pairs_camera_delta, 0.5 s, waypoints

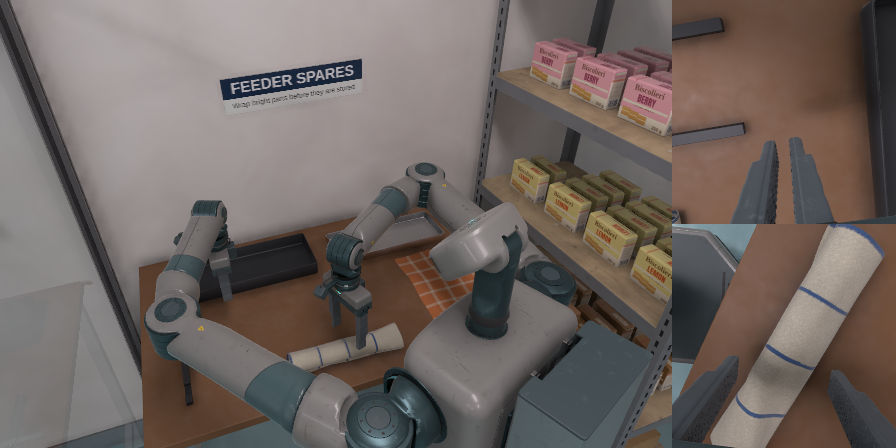R 32 275 1263, 4 82 57, -62 -43 66, 88. L -297 190 1357, 4 82 57, -31 -53 79, 12. Base. Camera 1024, -4 -82 -57

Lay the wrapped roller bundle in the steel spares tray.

R: position x=-9 y=+13 z=+12 rotation rx=+0.7 ry=+15.3 rz=+10.3 | L: position x=+0 y=+0 z=+0 | base forward=+0 left=+0 turn_left=+0.0
